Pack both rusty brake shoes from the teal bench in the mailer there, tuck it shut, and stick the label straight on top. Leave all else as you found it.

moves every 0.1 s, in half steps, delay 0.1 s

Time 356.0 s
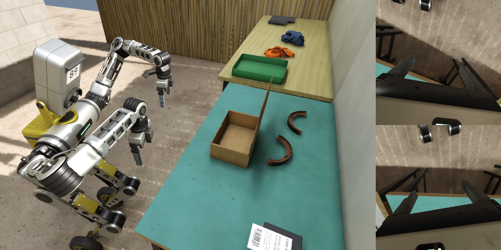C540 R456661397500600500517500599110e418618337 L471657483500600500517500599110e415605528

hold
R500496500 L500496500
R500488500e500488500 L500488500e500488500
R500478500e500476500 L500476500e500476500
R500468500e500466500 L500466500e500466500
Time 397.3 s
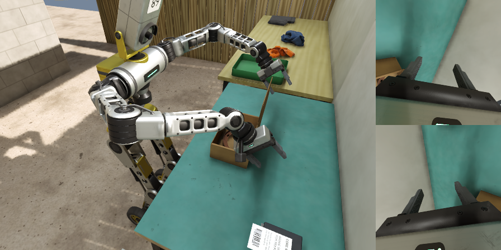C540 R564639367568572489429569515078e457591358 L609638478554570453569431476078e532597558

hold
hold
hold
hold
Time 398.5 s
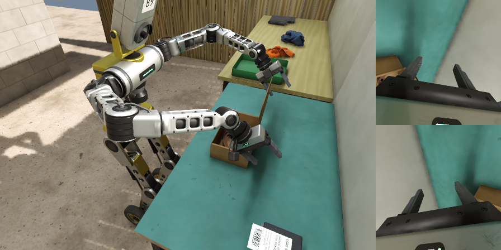C540 R567640369569572490433569529078e459593360 L612640472554570454569432476078e534597551

R515506503511514496500 L517506469502500500500
R507502515 L502502477
R496500523502502498500 L483500485
R483500529500502500500 L466498494
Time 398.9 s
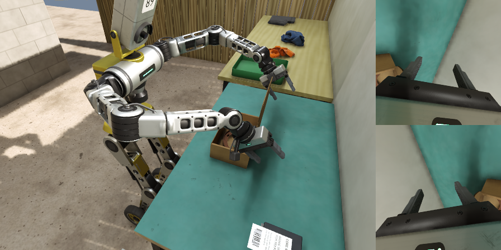C540 R569641372570571489437568536078e460593361 L612641466554571454569432476078e536597546

R471500532498502500500 L456498502502498500500
R466498535496504501500 L450500505504496499500e488482523
R463498543496504503500 L445498498504494497500
R470498550496504503500 L443498490502494498500
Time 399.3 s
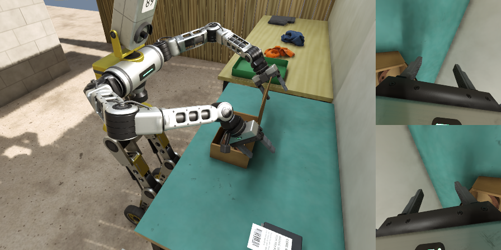C540 R561641378568571485437569536078e457590360 L602641468557571458568431475078e533594552

R477498553498504500500e508482511 L446500483502496500500
R486500555498504500500e515482516 L451502476502496500500
R494500554498504500500e524490520 L454502470502496500500
R501502551 L461502466
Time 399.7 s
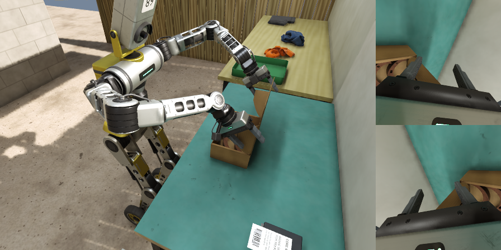C540 R557641390568571481437569536078e460587363 L591641463558571461568431476078e533592551

R506500546502500500500e523506514 L470502467498500502500
R508500533506494499500e513516504 L479500471494506503500
R508502523509486496500e497516492 L488502478491512504500
R509502515517476491500 L493502483483524507500
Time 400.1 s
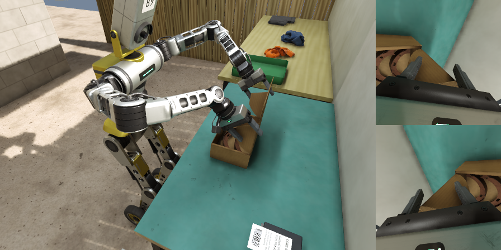C540 R559641397569571487436569535078e462589364 L586641457555571456568431475078e534593549

R506502513524468488485 L496502489475534511485
R500500510528464485500 L493498493470538512500
R492496514528462485485 L486498499470538512485
R481492518524466486500 L474492503473532509500
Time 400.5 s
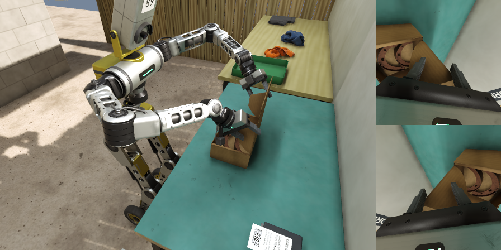C540 R558641399575563519434569531048e453596356 L585640456534563430567431471048e531599558

R468492524520474488491 L461494509479524506491
R454496529511486492500e462506482 L450496513488516502500
R447508532504492497492e465498486 L440508519496508501492
R445520534498494498500 L438522519499506496500
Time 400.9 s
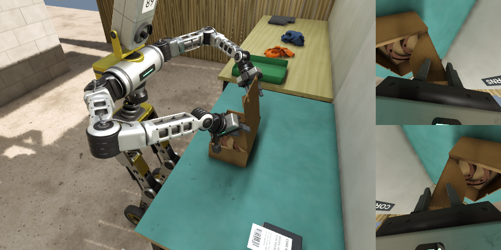C540 R549640404575556534435570529031e444599352 L575640460524556421565430470032e526604566

R447534534491492496494 L440534519503508491494e475502531
R453548531484486493500 L444548516507514484500
R460556528480484491495 L452556513509518480495
R469560522476482492500 L463560509508520476500
